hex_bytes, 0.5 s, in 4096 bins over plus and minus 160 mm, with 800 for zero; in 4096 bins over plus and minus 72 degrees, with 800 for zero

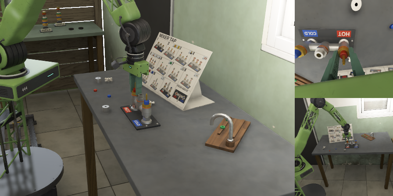R -44 543 1288, 0 100 0, -59 0 80, 28. Base. Camera 616, 0 40 92, 100 0 0

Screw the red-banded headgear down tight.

7FE7FD8027FE7FECB6CE1800800800
